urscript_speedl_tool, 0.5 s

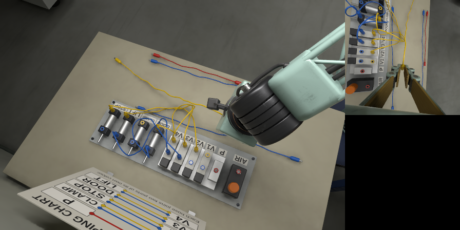R 122 673 260, -1 94 34, 47 -30 83, 12. Camera 839, -7 92 37, 100 8 0

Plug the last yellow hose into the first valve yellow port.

speedl(in_tool([-0.002, -0.132, -0.047, 0.17, 0.66, 0.09]), a=5)
rq_move(255)
